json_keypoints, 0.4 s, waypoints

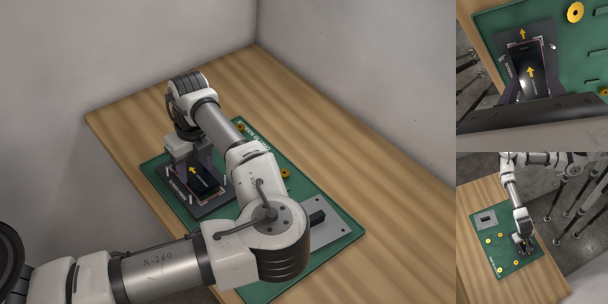R 611 285 51, 0 -1 -100, 98 21 0, 53. Base. Camera 399 -345 819, 29 62 -73, 91 -41 1
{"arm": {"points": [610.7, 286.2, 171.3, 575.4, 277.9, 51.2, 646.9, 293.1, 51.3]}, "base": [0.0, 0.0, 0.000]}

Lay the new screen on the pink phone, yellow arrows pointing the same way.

{"arm": {"points": [610.8, 286.3, 163.7, 578.0, 279.1, 43.6, 644.1, 292.6, 43.7]}, "base": [-0.1, -0.1, 0.000]}
